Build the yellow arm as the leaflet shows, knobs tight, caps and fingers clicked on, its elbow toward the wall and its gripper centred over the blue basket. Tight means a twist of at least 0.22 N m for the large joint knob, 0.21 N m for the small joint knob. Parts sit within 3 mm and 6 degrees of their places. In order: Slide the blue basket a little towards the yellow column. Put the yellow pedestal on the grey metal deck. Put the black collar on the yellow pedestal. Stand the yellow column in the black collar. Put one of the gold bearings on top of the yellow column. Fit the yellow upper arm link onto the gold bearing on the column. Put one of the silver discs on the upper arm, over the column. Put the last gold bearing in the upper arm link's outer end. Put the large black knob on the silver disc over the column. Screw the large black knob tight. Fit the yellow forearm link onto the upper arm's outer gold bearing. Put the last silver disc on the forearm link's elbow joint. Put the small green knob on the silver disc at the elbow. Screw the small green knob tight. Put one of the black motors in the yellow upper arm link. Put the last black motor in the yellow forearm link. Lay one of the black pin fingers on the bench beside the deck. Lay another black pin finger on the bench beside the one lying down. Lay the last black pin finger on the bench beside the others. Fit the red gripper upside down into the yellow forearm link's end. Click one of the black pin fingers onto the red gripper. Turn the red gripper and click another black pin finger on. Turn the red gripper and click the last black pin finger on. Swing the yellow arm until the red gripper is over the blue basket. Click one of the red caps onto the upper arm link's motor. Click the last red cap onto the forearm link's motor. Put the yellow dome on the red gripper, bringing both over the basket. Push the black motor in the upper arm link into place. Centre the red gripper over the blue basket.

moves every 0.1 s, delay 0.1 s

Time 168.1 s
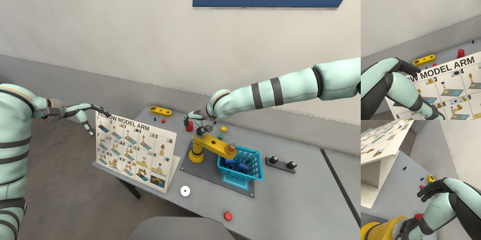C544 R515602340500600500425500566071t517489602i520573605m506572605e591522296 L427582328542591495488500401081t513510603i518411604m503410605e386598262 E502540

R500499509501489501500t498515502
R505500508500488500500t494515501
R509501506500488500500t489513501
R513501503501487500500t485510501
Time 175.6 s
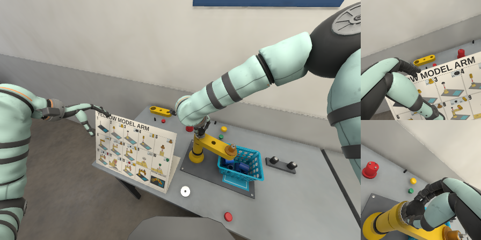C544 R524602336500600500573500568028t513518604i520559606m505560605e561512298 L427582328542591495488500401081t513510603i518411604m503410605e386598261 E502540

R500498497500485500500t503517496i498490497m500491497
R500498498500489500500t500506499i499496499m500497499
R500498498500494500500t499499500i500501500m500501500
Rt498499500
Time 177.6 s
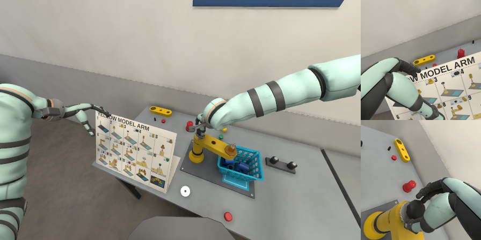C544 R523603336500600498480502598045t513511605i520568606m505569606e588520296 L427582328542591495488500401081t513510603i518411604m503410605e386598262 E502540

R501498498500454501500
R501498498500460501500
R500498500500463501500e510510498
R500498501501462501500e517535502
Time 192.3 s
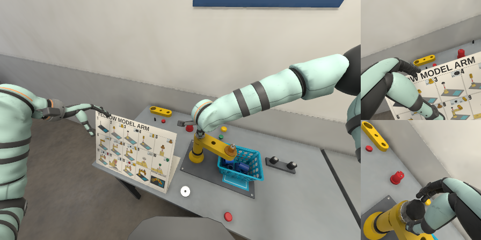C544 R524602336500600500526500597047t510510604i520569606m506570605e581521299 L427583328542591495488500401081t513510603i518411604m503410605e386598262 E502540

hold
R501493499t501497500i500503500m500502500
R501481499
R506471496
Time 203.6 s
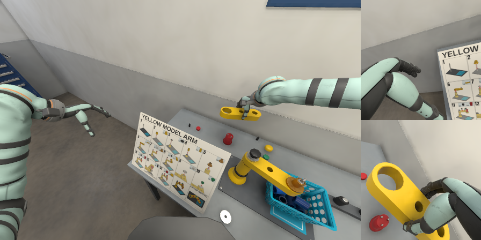C544 R575597359500600500508500600051t513508605i520572605m506572605e619528274 L427583327542591495488500401081t513510603i518411604m503410605e390598260 E502540

B469448465
B471452468
Rt501522497i499490499m500489498 B475457472
R497498500 B479463476
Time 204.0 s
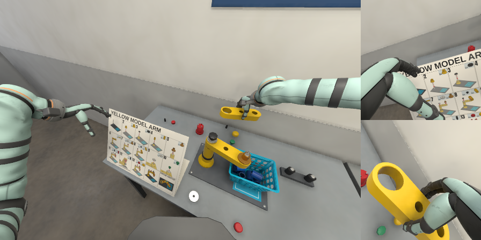C544 R574597359500600500508500600051t513508605i520572605m505572605e614528279 L427582328541591495488500401081t513510603i518411604m503410605e385598262 E502540

B483472481
B488480487
B494489493
hold
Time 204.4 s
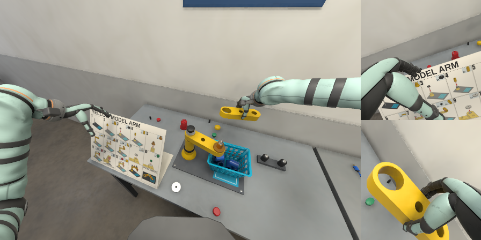C544 R574597360500600500508500600052t513508605i520572605m506572605e613528280 L426582328541591495488500401081t513510603i518411604m503410605e384598263 E502540

hold
hold
hold
hold
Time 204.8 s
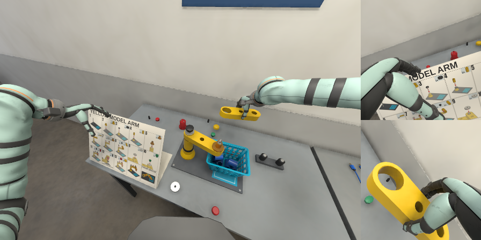C544 R575597360500600500508500600052t513508605i520572605m506572605e616528279 L427583328542591495488500401081t513510603i518411604m503410605e387598261 E502540

hold
hold
hold
hold
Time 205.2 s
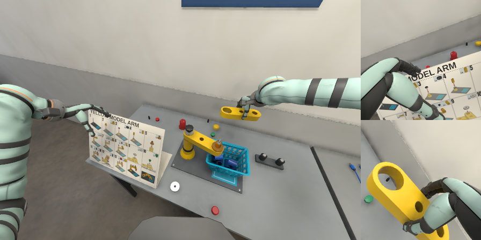C544 R575597360500600500508500600052t513508605i520572605m506572605e615528279 L427583328542591495488500401081t513510603i518411604m503410605e386598262 E502540

hold
R498484496500497500500
R495471492500493500500
R490469486501487500500
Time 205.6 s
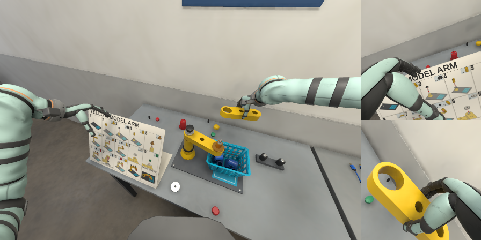C544 R575596359500600500507500600052t513508605i520572605m506572605e615527278 L427583328542591495488500401081t513510603i518411604m503410605e386598261 E502540

R486474481500483500500
R483480478500482500500
R482486478500481500500
R482491479500480500500
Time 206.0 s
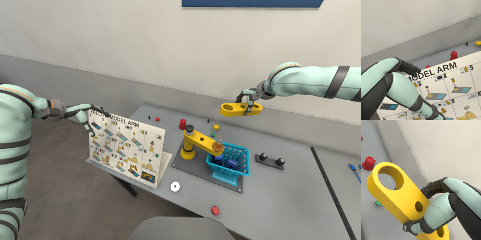C544 R569584352500600501483499599052t513508605i520572605m506572605e619524272 L427583328542591495488500401081t513510603i518411604m503410605e386598262 E502540

R483494479500481500500
R483496478500481501500
R483497478499481501500
R484497479500481500500
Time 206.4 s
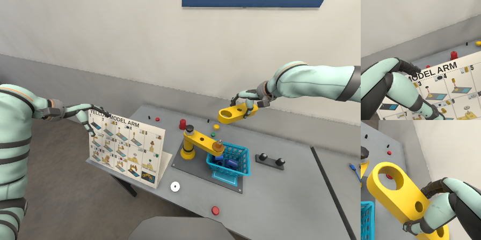C544 R561581343500600501455499589052t513508605i520572605m506572605e621524268 L427583328542591495488500401081t513510603i518411604m503410605e386598262 E502540

R485498479500481500500
R485498478500481501500
R485498477500481501500
R486498476499480500500
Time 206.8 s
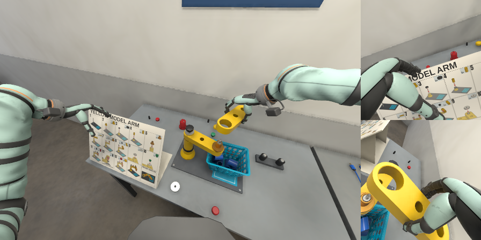C544 R554581334500600502431499573052t513508605i520572605m506572605e623525266 L427583328542591495488500401081t513510603i518411604m503410605e386598262 E502540

R487498476499480500500e501500499
R486499474500481500500e500501500
R485499473500481500500e501501500
R485499471499481501500
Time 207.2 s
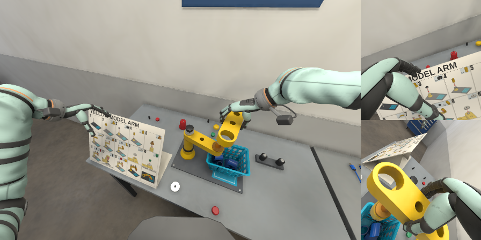C544 R548580324500600502413499549052t513508605i520572605m506572605e623526266 L427583328542591495488500401081t513510603i518411604m503410605e386598262 E502540

R484500469499482501500
R484507468500485500500
R485514471500489500500
R491520482
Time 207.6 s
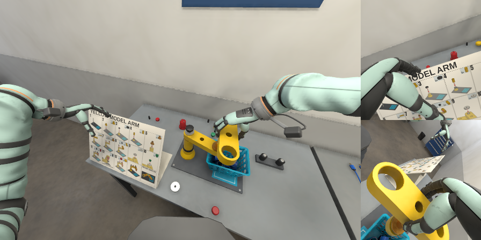C544 R541582311499600502403499525052t513508605i520572605m506572605e623527266 L427583328542591495488500401081t513510603i518411604m503410605e386598262 E502540

R497521493499498501500
R500513498
R500503499500500500500
hold
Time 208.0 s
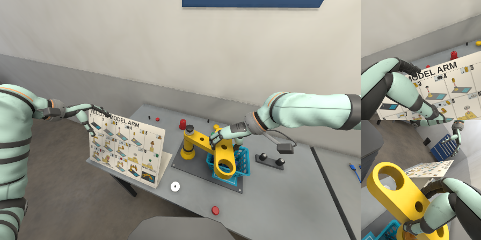C544 R538590306498600501402498520052t513508605i520572605m506572605e623530268 L427583328542591495488500401081t513510603i518411604m503410605e386598262 E502540

hold
hold
hold
hold
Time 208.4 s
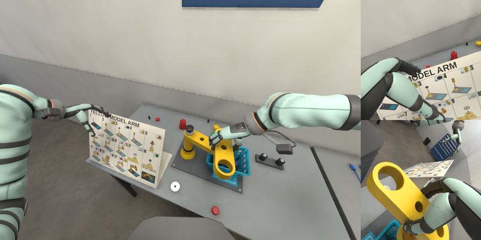C544 R538590306498600501402498520052t513508605i520572605m506572605e623530268 L427583328542591495488500401081t513510603i518411604m503410605e386598262 E502540

R500499500
hold
hold
hold
R501500500497500501500
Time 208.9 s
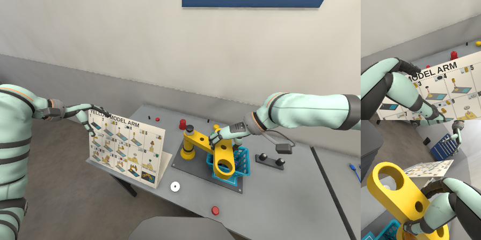C544 R538590307498600501402498520052t513508605i520572605m506572605e623530268 L427583328542591495488500401081t513510603i518411604m503410605e386598262 E502540

R501502501495500501500
R502503502493500501500
R502504502493500501500
R501505501495500501500
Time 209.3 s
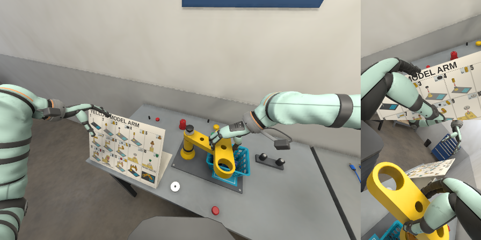C544 R538592307497600494402498520052t513508605i520572605m506572605e623531270 L427583328542591495488500401081t513510603i518411604m503410605e386598262 E502540

R501507500497500501500
R501507500497500501500
R500505499496500501500e497501505
R500502497
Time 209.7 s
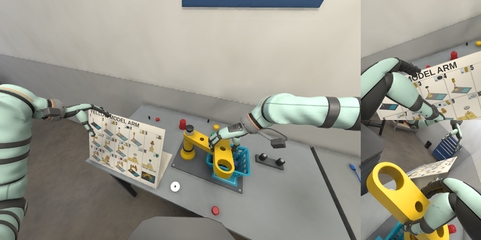C544 R539596308495599486402498520052t513508605i520572605m506572605e622534272 L427583328542591495488500401081t513510603i518411604m503410605e386598262 E502540

R499499495
R499499496
R500500497t503522497i500490500m499489498
R500501498501500500500
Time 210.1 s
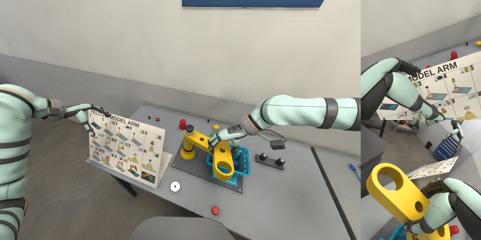C544 R538596307495599485402498520052t512508605i520572605m506572605e622533272 L427583328542591495488500401081t513510603i518411604m503410605e386598262 E502540

R500502498502500500500
R500504498503500499500
R500505497503500499500t502524496i499489499m500488497
R500506497503500499500i499488499
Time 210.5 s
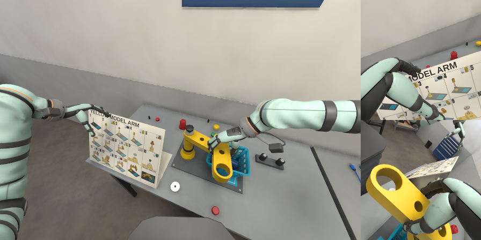C544 R538598306496599488402498520052t513508605i520572606m505572605e622534272 L427583328542591495488500401081t513510603i518411604m503410605e386598262 E502540

R501507498503500499500t502525496
R500507499503500500500m499488498
R500507499502500500500t502524496
R500506499
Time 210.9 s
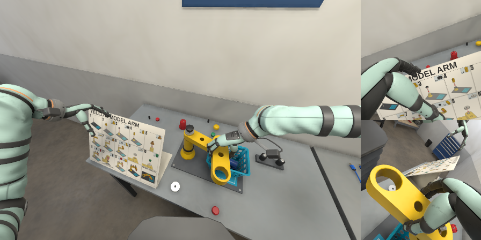C544 R538602306497600493402498520051t513508605i520572605m505571604e622535273 L427583328542591495488500401081t513510603i518411604m503410605e386598262 E502540

R500505498501500500500
R501504498
R501502499501501499500
R500500499
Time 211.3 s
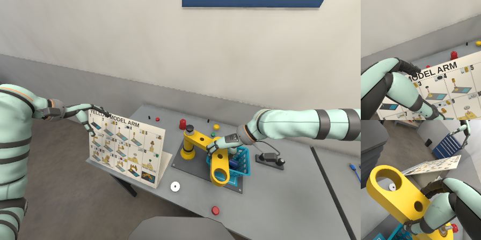C544 R538605306497600494402498519051t513508605i520572605m505571604e622536273 L427583328542591495488500401081t513510603i518411604m503410605e386598262 E502540

hold
Rt502523496i499489499m500489498
hold
R501499499t501517498i500492500m500492499
Rt500506500i500497500m500497500
Rt500499500i500501500m500501500
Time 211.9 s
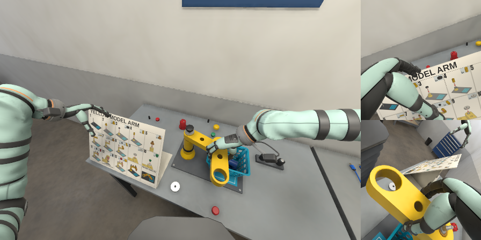C544 R538605306498600494402499520052t513507604i520572605m505572605e622536273 L427583328542591495488500401081t513510603i518411604m503410605e386598262 E502540

Rt500499500i500501500
Rt500499500i500502500m500502500
Rt500498500i500502500m500502500
Rt500494500i500505500m500505500
